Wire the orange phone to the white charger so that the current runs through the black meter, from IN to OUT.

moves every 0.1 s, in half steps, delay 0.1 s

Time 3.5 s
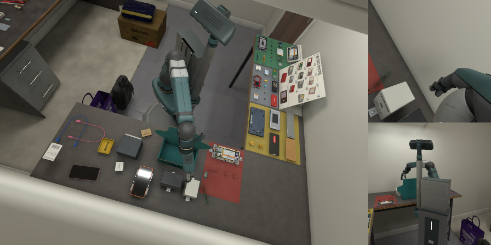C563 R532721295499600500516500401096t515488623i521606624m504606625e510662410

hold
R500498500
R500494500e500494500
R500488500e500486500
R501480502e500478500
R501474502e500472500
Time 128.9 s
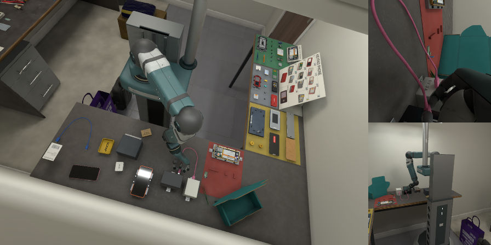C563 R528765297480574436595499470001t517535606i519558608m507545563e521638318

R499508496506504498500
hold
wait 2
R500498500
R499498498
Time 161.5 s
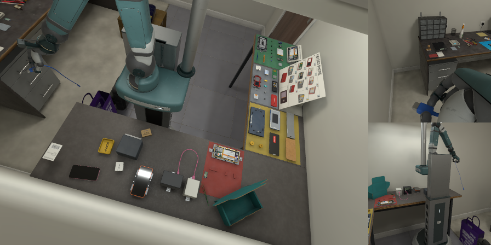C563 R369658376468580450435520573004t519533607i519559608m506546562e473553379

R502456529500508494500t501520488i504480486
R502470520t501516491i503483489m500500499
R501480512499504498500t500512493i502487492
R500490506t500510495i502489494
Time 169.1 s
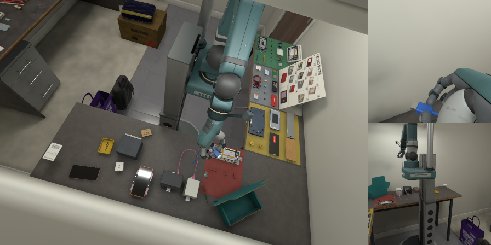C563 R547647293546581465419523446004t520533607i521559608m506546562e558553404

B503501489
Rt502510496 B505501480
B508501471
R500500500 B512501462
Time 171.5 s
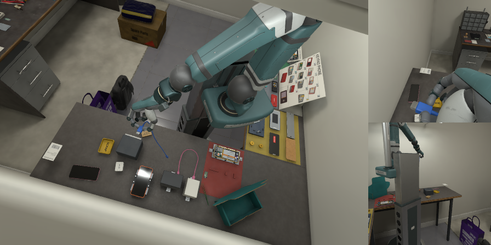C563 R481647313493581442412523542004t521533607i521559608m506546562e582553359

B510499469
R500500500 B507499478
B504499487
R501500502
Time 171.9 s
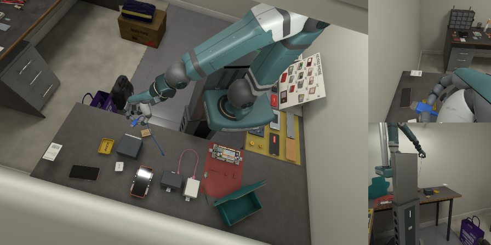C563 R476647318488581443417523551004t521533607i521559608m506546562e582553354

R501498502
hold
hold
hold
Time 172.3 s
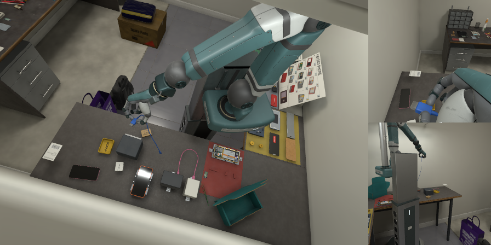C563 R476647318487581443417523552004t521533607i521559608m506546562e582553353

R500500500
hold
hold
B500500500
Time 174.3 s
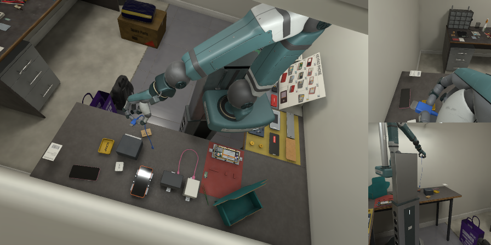C563 R476647318487581443417523551004t521533607i521559608m506546562e582553353

hold
hold
hold
hold
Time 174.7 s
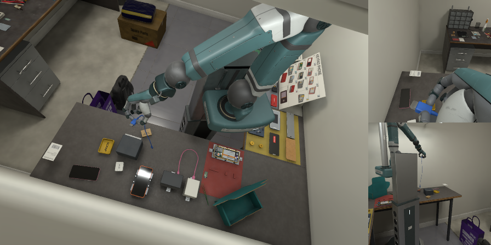C563 R476647318487581443417523551004t521533607i521559608m506546562e582553353

hold
hold
hold
hold
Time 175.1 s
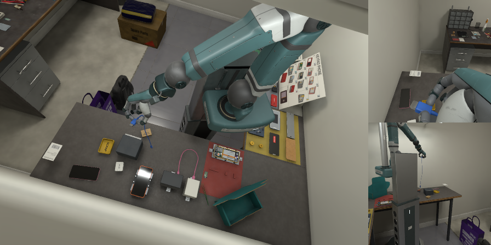C563 R476647318487581443417523551004t521533607i521559608m506546562e582553353

hold
hold
hold
hold
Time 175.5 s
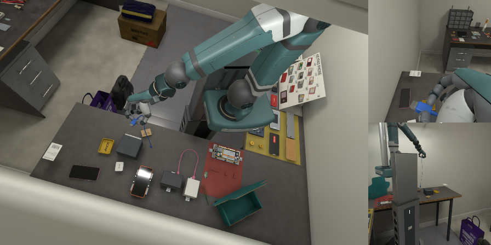C563 R476647318487581443417523551004t521533607i521559608m506546562e582553353

hold
hold
hold
hold
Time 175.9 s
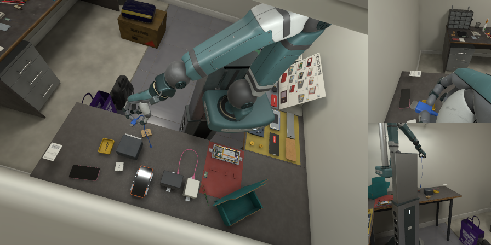C563 R476647318487581443417523551004t521533607i521559608m506546562e582553353

hold
hold
hold
hold
hold
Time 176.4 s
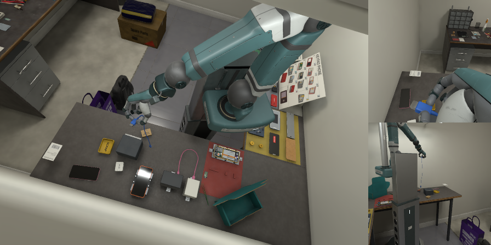C563 R476647318487581443417523551004t521533607i521559608m506546562e582553353

hold
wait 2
R501510498500498500500
R502522493
R504542486500494500500
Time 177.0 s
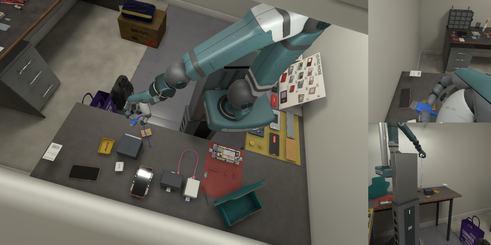C563 R476648318488581443417523551004t521533607i521559608m506546562e580553353

R507560479502492499500
R506574477502490499500
R509582479502492499500
R507582490502494499500
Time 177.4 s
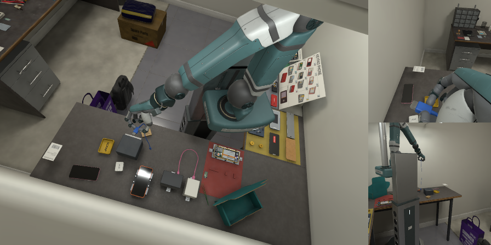C563 R477659314491582444415523547004t521533607i521559608m506546562e572553351

R505576503501498498500
R503570518503504495500
R500566531502508493500
R501566541502512491500
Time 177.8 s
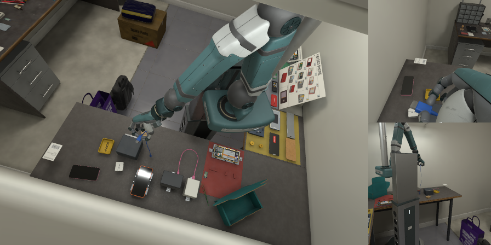C563 R479678315493583445415524547004t521533607i521559608m506546562e554556346

R501566549503514489500
R504572551504514491500
R508578550502512493500t501512494i499488493
R512584542501510496500
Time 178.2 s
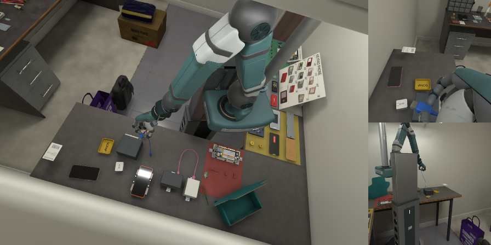C563 R479691324494584447421529554004t521533607i521559608m506546562e542560345

R517588532500508500500t501514493i501487492
R522592521500504506500t501516491i503486491
R527596507499500513500i503486492
R534596495497496519500t500512494i501489494
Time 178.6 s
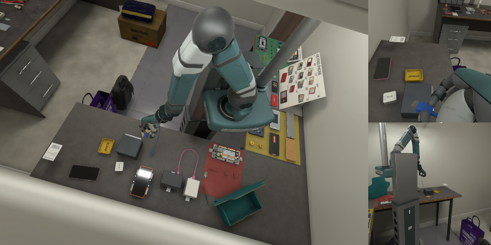C563 R483710330491584447424529558004t522533607i519559608m506546562e522572345

R541592484496494524500i501489494
R545590477496490524500t501514493i503488493
R544588471496488522500t501516491i503486491
R544586465495486520500t501518489i503484489
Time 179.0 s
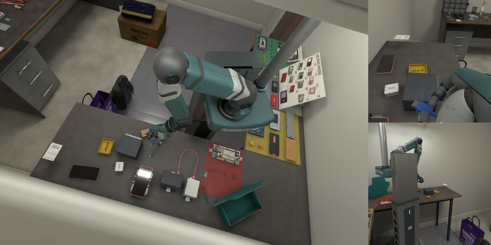C563 R492733326480581444417516553004t522533607i521559608m506546562e497609336

R545584462495484518500t501516491
R545582460494484516500t501515492i502485491
R543582461494482516500t500513493i502488493
R542580463496482514500t500511494i502490494
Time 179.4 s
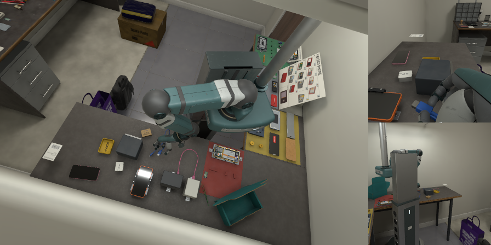C563 R501751318477576439410507542004t522533607i518559608m506546562e495641324

R538576466495484512500t500514493i503488493
R531570470496486507500t500513493
R525562476497488505500t499511494i501489494
R518552482499492502500t501514493i499486491
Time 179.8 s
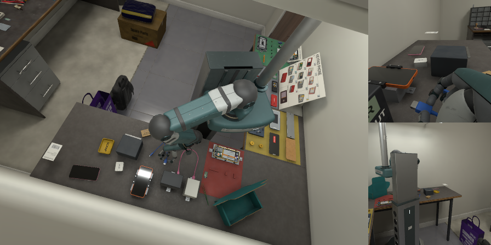C563 R508767311479572434405501531004t521533607i523559608m506546562e501662317

R511542488500494500500t501513493
R504530493t501511494i502490494
R501520498t500510495
R502512499
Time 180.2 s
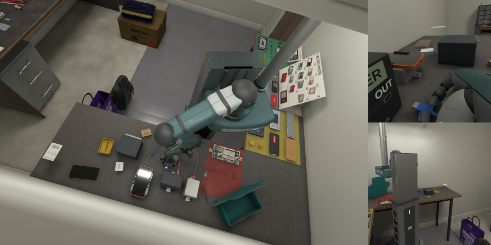C563 R510775309481571433404500528004t521533607i518559608m506546562e504668315

R500508500
hold
Rt500512494i502490494
R500496500t500514492i503488493
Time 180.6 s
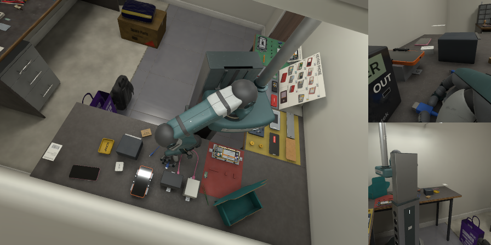C563 R511777309481572433404500528005t521532607i518559607m506546562e504669316

R502488499t500517491i503486492
R504474501498500501500t500516491
R510460499496500501500t500511494i497488492m500500499
R516444498492500502500t501510495i501490494
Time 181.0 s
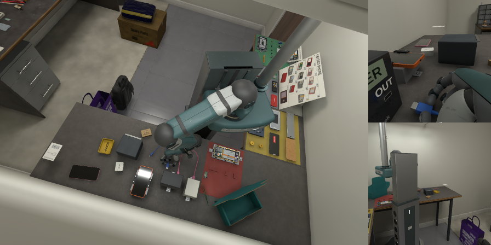C563 R511774309481571433404500528004t520533607i519559608m506546562e503667315

R519432495487502504500m500499500
R521430492485500504500t500513493i502488493m500500501
R518438491483500505500t500515492i503486492
R512454490487500504500t501517490i504484490
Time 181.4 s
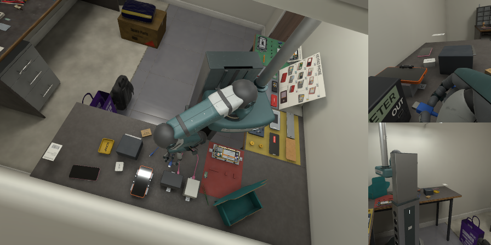C563 R515760308479566427404500528004t521533607i518559608m506545562e503661312

R508472492490500503500t501519489i504482488
R503486495494500502500i504483488
R501496498t500515492i503486491m500500499
Rt499511495i502490494
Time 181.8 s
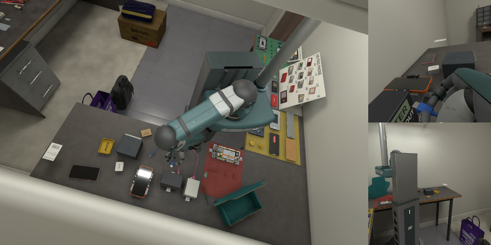C563 R516753306478560423404501528004t521533607i518559608m506545563e504659310

Rt499510495
hold
hold
hold
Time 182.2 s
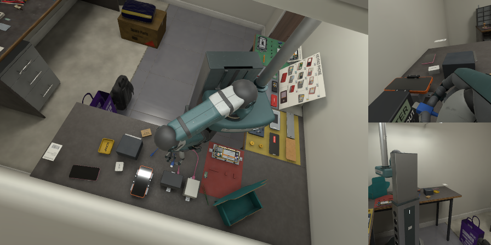C563 R516753306478559423404501528004t520532607i518559608m506545562e504659309

hold
hold
hold
hold
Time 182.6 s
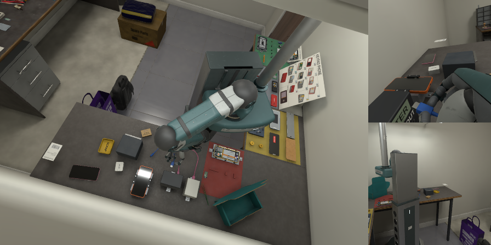C563 R516753306478559423404501528004t520532607i518559608m506545562e504659309

hold
hold
hold
hold
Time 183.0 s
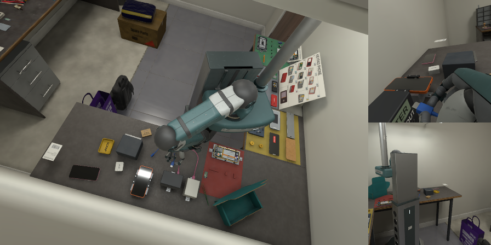C563 R516753306478559423404501528004t520532607i518559608m506545562e504659309

hold
hold
hold
hold
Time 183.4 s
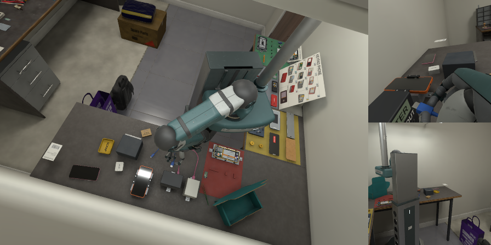C563 R516753306478559423404501528004t520532607i518559608m506545562e504659309

hold
hold
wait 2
R498506499502498501500
R495516495506496500500
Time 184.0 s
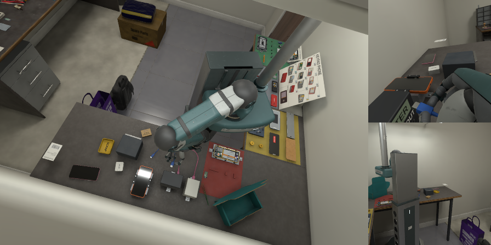C563 R516754306478560423404500528004t520532607i518559608m506545562e504660309

R492530492512494499500
R489540491518490499500
R488544489521488500500t498511494i502489493m500500501
R487542489519488501500t499514493i503487492
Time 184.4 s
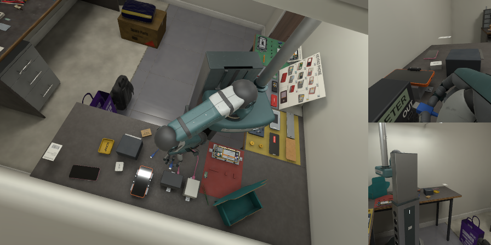C563 R515761304482567428403498522004t520532607i518559608m506545562e504660309

R490532493515492500500t499516491i503485490
R495520495510494499500t500518489i504483488
R498510499t500518490
Rt500513493i502486492m500500499
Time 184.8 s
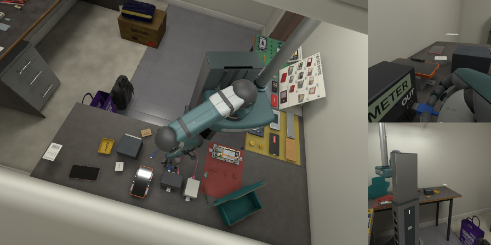C563 R513767303486574434401496516004t519533607i519559608m506545563e505660309

Rt500510495i502489494
hold
hold
hold
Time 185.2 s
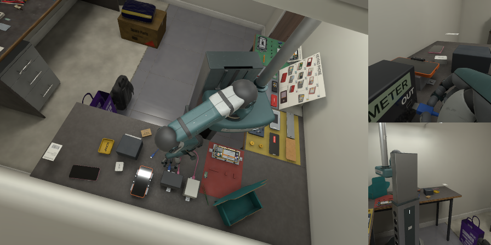C563 R513767303486574434401496516004t519533607i519559608m506545562e505660309

hold
hold
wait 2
R500500500497502497500
R499502498492506494500
